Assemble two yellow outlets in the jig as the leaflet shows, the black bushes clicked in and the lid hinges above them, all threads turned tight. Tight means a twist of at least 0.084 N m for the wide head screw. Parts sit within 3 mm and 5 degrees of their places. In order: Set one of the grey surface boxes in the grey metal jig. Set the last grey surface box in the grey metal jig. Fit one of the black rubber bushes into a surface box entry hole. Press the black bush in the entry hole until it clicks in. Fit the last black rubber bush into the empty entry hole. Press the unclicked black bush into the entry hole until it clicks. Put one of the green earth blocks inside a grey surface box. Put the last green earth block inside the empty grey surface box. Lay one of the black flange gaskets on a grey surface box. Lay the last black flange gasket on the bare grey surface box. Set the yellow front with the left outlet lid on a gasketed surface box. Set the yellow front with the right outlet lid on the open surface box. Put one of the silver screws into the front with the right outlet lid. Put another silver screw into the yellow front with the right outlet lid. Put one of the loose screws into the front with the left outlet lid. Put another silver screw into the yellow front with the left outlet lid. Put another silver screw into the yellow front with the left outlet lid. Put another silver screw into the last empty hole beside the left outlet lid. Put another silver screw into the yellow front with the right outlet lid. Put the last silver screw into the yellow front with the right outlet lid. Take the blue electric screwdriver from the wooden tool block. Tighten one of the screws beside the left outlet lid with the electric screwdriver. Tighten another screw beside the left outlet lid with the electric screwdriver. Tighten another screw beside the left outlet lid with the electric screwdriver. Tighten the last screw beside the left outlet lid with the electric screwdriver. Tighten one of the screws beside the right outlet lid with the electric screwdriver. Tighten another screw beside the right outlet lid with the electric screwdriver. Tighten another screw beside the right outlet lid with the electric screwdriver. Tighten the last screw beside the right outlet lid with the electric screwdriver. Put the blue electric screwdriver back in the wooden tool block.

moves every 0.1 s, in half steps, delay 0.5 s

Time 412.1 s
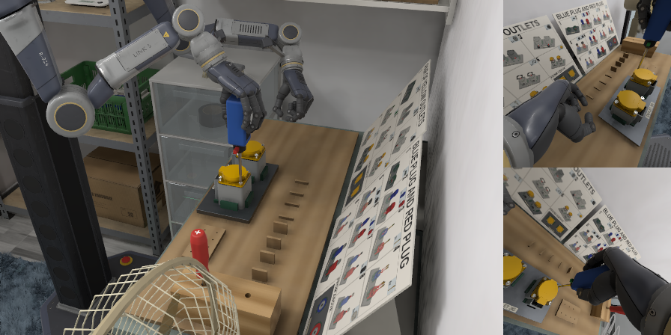C534 R495624480496598483595498468037t515520625i521571625m504572625r488573621l472568609e407611469 L521651534461587469438500578006t518468607i518438608m506456574r490460566l478461559e451606579

hold
hold
Rt501520495
Ri500490498
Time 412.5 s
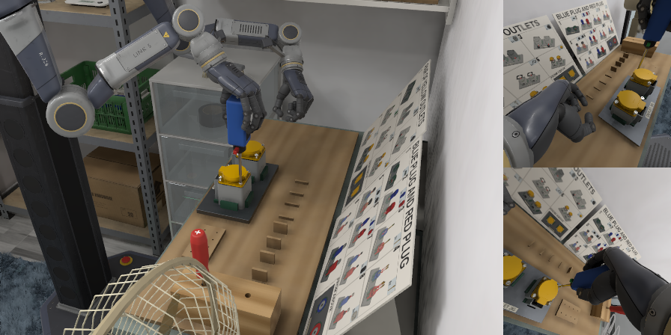C534 R495624480496598483595498468037t515520625i521571625m504572625r488573621l472568609e407611469 L521651534461587469438500578006t518468607i518438608m506456574r490460566l478461559e451606579

R495512497
R495512497t501523495i500489498r500497499
R495512497t501525494i500488497m500493498
Ri500487497
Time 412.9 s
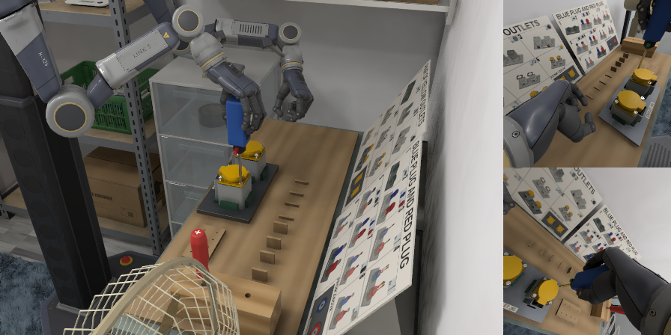C534 R495624480496598483595498468037t515520625i521571625m504572625r488573621l472568609e407611469 L521651534461587469438500578006t518468607i518438608m506456574r490460566l478461559e451606579

R495512497
hold
Ri500488497m500494498
hold
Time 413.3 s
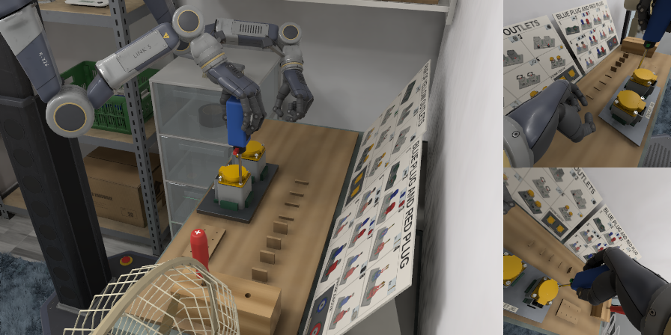C534 R495624480496598483595498468037t515520624i521572625m504572625r488572621l472568609e407611469 L521651534461587469438500578006t518468607i518438608m506456574r490460566l478461559e451606579

hold
hold
hold
hold
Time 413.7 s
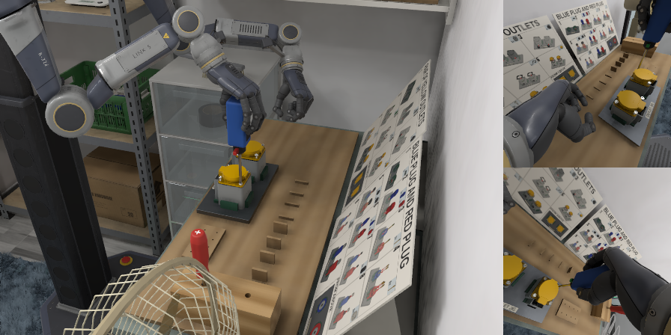C534 R495625480496598483595498468037t515520624i521571625m504572625r488573621l472568609e407611469 L521651534461587469438500578006t518468607i518438608m506456574r490460566l478461559e451606579

hold
R497510497
Rt505525494i499490498r500497500
Rt506525494i499492499m500495499r500498500
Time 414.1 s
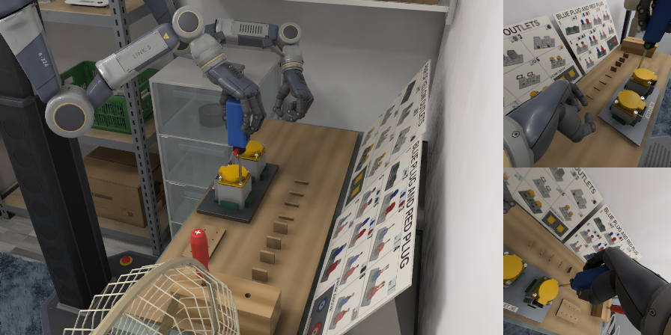C534 R495625480496598483595499468037t514520624i521571625m504572625r488573621l472568609e407611469 L521651534461587469438500578006t518468607i518438608m506456574r490460566l478461559e451606579

Rt510526494i500495499
Rt514525495i500498500m500498500l499499500
Rt515522496i500499500
R497504497t515521496i499500500m499498500
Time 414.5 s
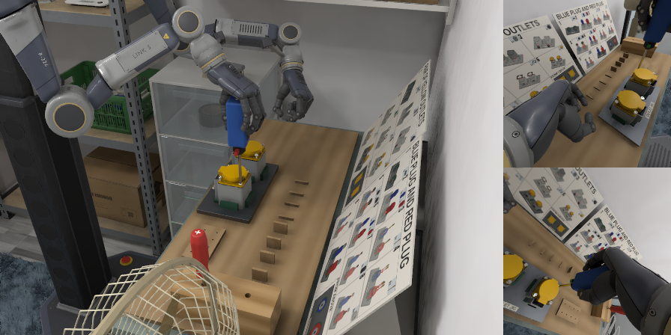C534 R495625480496598483595499469037t510518624i521568624m504571624r488574621l472568609e407611469 L521651534461587469438500578006t518468607i518438608m506456574r490460566l478461559e451606579

R497500497502500499500t514520497m499498500r499497500
R495496497500488500500r499497500
R495494497499478498500t513521496i500497499l500501500
R493492498501474497500
R493492498501474497500
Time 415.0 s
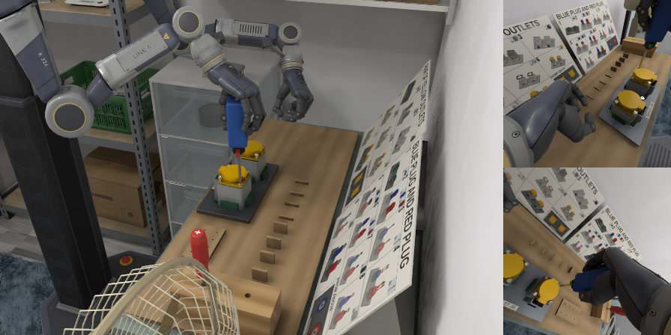C534 R495625480495598483595499470038t509517624i521567625m505571625r488575621l471568609e407611469 L521651534461587469438500578006t518468607i518438608m506456574r490460566l478461559e451606579

R496492499499472498500t508521495i499491498m500494498r500496499l501499500
R496492499500472500500t506523494i499488498m500493498
R494492502500474500500t503525493i499486497m500492497r500496499
R494496500500480500500i499485497
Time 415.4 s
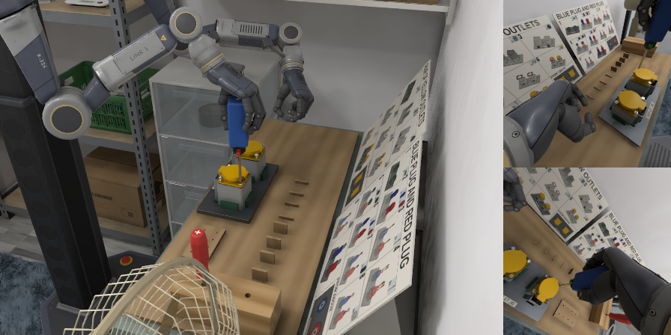C534 R494624479498598483599500486038t516520625i521571625m505573626r488575622l471569609e404612468 L521651534461587469438500578006t518468607i518438608m506456574r490460566l478461559e451606579

R496496499499488498500t499523494m500493498
R497498499499494498500t498522494i500485497
R496500501
Rt497520495i500486497m500494498
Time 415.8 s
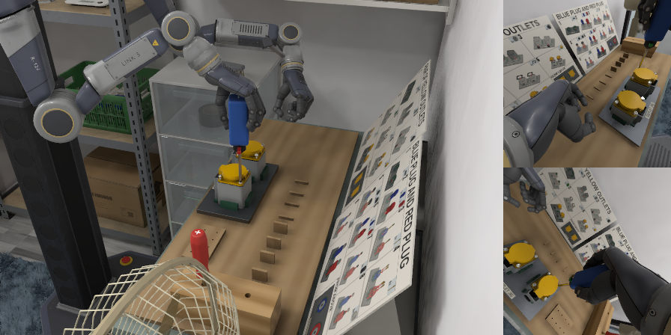C534 R493623480502598482600500508036t521522624i521573625m504573625r488572621l472568609e402612467 L521651534461587469438500578006t518468607i518438608m506456574r490460566l478461559e450606579

Rt496519495i500487497
hold
Rt496518496
Rt497519495
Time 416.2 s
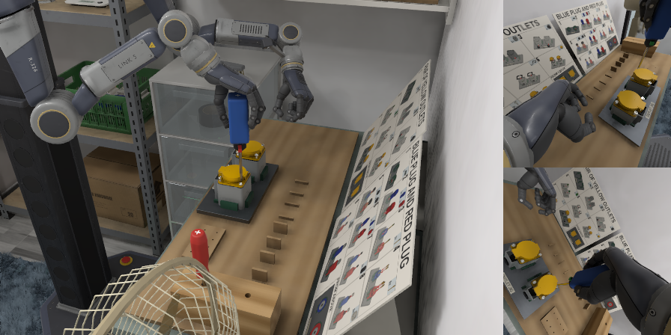C534 R493622479504598482599499515036t521522624i520573625m504572625r487571621l472568609e401612467 L521651534461587469438500578006t518468607i518438608m506456574r490460566l478461559e450606579

R497494499t497520495
R497482499t497521495
R494472502500504500500
R483474505500518500500
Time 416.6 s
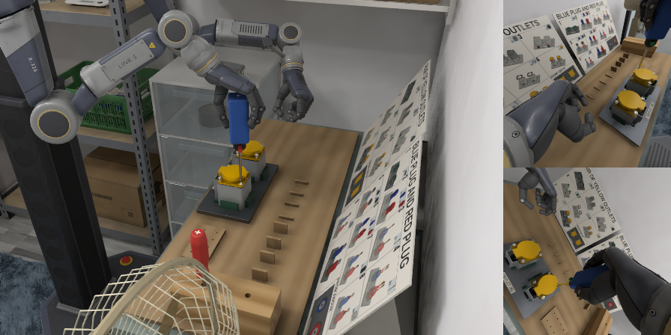C534 R493623480504598482599499515037t519521624i521573625m504572625r487572621l472568609e401612467 L521651534461587469438500578006t518468607i518438608m506456574r490460566l478461559e450606579

R475482508500530500500
R471490509500534500500
R470494510500536500500
R468496510501536502500
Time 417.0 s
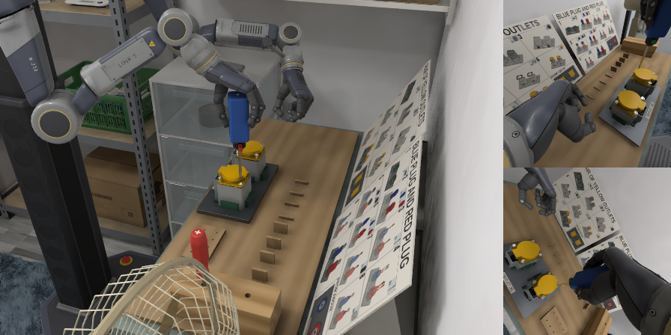C534 R493620479503598482599499514037t517521624i521572625m504572625r487572621l472568609e403612467 L521651534461587469438500578006t518468607i518438608m506456574r490460566l478461559e450606579

R471500509501532502500
R480508504500524500500
R488512502498514501500t497521495i500489498r501498500
R492510501498508501500
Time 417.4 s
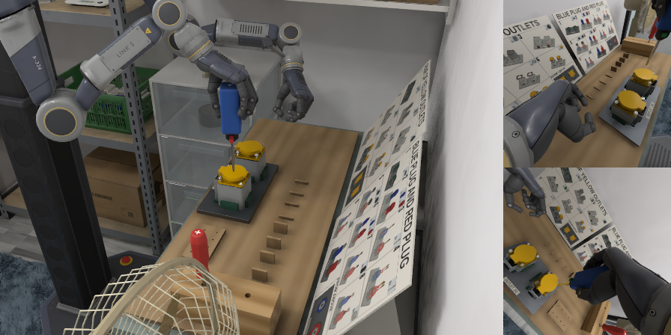C534 R487616482499598482599499488037t517520624i521572625m504572625r487573621l472568609e403612468 L521651534461587469438500578006t518468607i518438608m506456574r490460566l478461559e450606579

hold
R496502499
hold
Rt497520495i500490498
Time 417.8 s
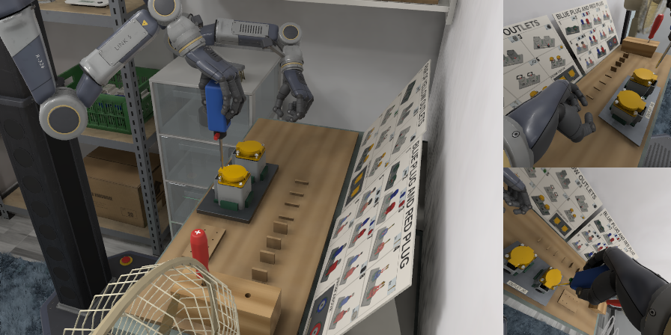C534 R483617483495598483596499471037t517520624i521572625m504572625r487573621l472568609e402612470 L521651534461587469438500578006t518468607i518438608m506456574r490460566l478461559e450606579

hold
Rt497519495
hold
hold
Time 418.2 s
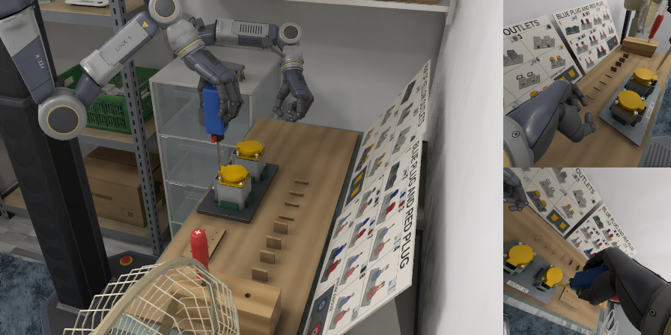C534 R482618483495598483595500468037t516520625i521572625m504573625r488573621l472568609e402612470 L521651534461587469438500578006t518468607i518438608m506456574r490460566l478461559e450606579

Rt498521495
hold
hold
R498506501
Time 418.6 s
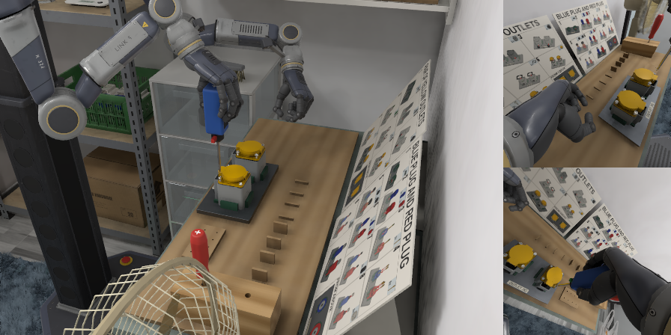C534 R482618483495598483595500468037t515520624i521571625m504572625r488573621l472568609e402612470 L521651534461587469438500578006t518468607i518438608m506456574r490460566l478461559e450606579

R499512503496500499500
R497514503
R497512503
R498510501
R497508499
R497508499
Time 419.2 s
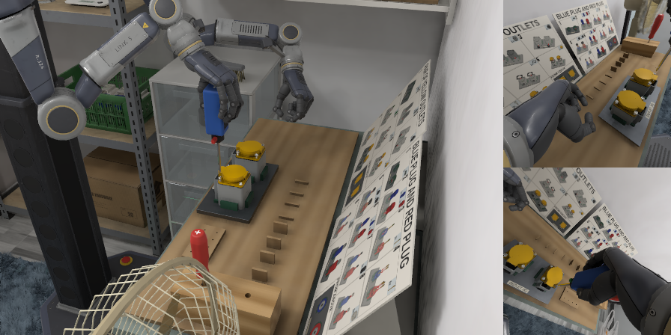C534 R483620483495598481595499468037t515520624i521571625m504572625r488573621l472568609e401612470 L521651534461587469438500578006t518468607i518438608m506456574r490460566l478461559e450606579

R497510499
R496512499
R496516499
Rt500521495l501500500
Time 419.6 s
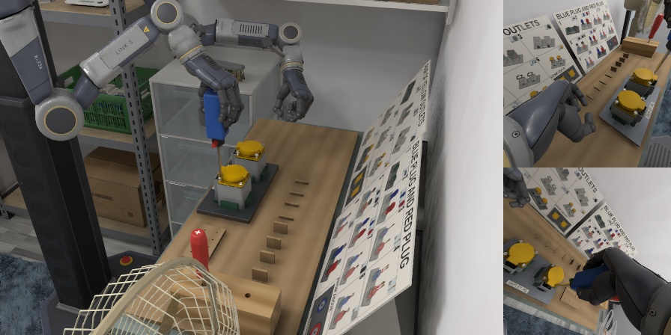C534 R483622484495598481595499469037t515520624i521571625m504572625r488573621l472568609e400613470 L521651534461587469438500578006t518468607i518438608m506456574r490460566l478461559e450606579

Rt501522495
Rt501524494i500490498l500499500
R497516497t501525494i500489498
hold
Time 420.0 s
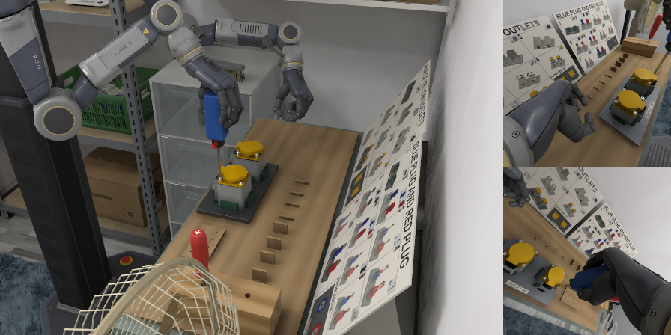C534 R483623484496598481595498469037t514520624i521571625m504572625r488573621l472568609e400613470 L521650534461587469438500578006t518468607i518438608m506456574r490460566l478461559e451606579

Rr500497499
hold
hold
hold
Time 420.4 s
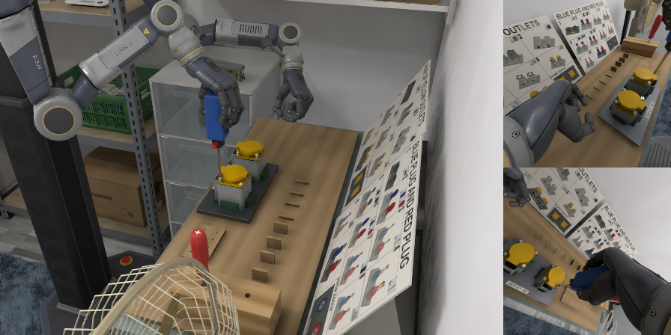C534 R483623484496598481595498469037t515520624i521571625m504572625r488573621l472568609e400613470 L521651534461587469438500578006t518468607i518438608m506456574r490460566l478461559e451606579

R495514497
Rt501523495r500498500
R495514497
hold
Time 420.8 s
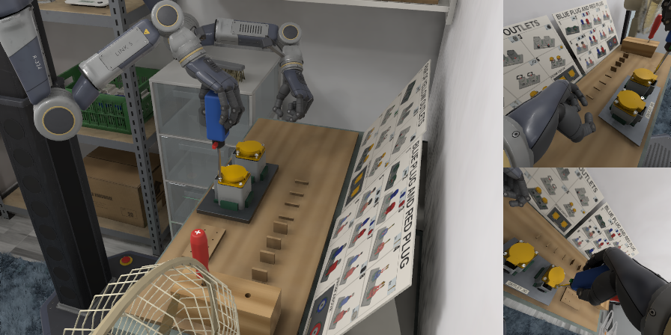C534 R483623484495598481595498469037t515520624i521571625m504572625r488573621l472568609e400613470 L521651534461587469438500578006t518468607i518438608m506456574r490460566l478461559e451606579

R495514497
hold
R495514497
hold
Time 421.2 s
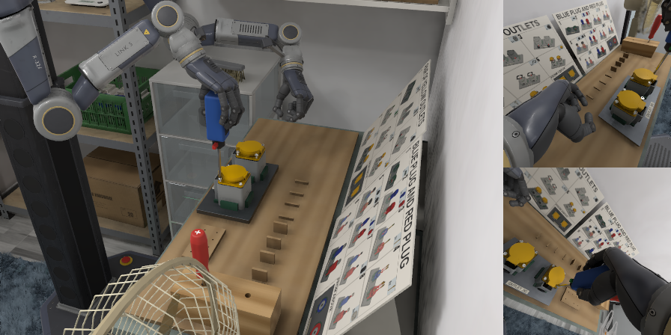C534 R483623484495598481595498469037t515520624i521571625m504572625r488573621l472568609e400613470 L521651534461587469438500578006t518468607i518438608m506456574r490460566l478461559e451606579

R496514499
hold
R495514497
hold
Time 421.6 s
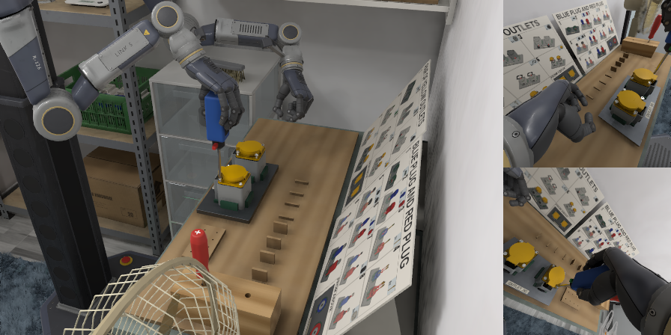C534 R483624484495598481595498469037t515520624i521571625m504572625r488573621l472568609e399613470 L521651534461587469438500578006t518468607i518438608m506456574r490460566l478461559e451606579

hold
R495514497
hold
hold
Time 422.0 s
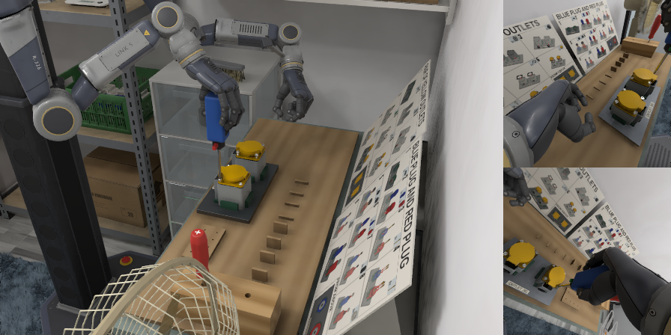C534 R483624484495598481595498469037t515520624i521571625m504572625r488573621l472568609e399613470 L521651534461587469438500578006t518468607i518438608m506456574r490460566l478461559e451606579

hold
R495514497
hold
hold
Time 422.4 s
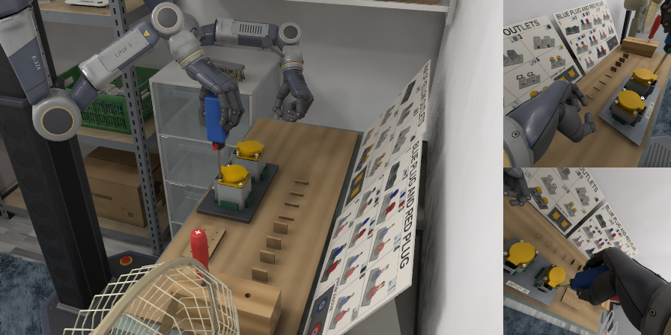C534 R483624484496598481595498469037t515520624i521571625m504572625r488573621l472568609e399613470 L521651534461587469438500578006t518468607i518438608m506456574r490460566l478461559e451606579

hold
hold
R495514497
hold
